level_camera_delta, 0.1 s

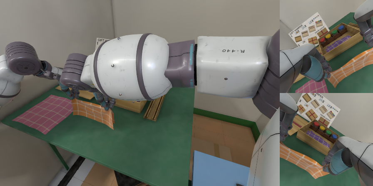R -138 405 448, 1 100 0, 39 0 92, 0, tips 19 47 154, 29 62 155, 7 63 155. L -315 404 517, 0 100 -1, -38 -1 -92, 0, tips 21 -49 154, 33 -63 155, 6 -61 154. Base. Camera 1376, 1 60 80, 100 -1 0

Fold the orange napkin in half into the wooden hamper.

R501498502t506531488i500481491m500490494 L500498501t504469487i496520491m501508496 B500500500
